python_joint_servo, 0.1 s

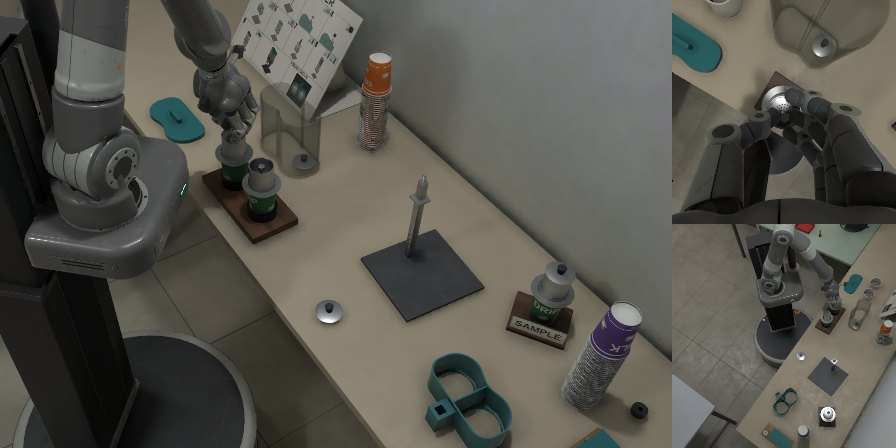R joints -67 12 6 141 -12 12 96, 180 391 197, 9 27 -96, 96 -29 1, 10, tips 0 -17 175, 30 9 177, 0 16 179, -30 9 177. Torso joints 789. Base. Camera 530 -823 1217, -6 69 -73, 99 15 6
arm.servo_j([-1.177, 0.207, 0.106, 2.465, -0.213, 0.216, 1.669])
arm.gripper.move(0.010)
arm.move_thumb(0.000, -0.017, 0.175)
arm.move_index(0.030, 0.009, 0.177)
arm.move_middle(0.000, 0.016, 0.179)
arm.move_ring(-0.030, 0.009, 0.177)
torso.move(0.789)
base.move(0.000, 0.000, 0.000)

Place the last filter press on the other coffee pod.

arm.gripper.move(0.009)
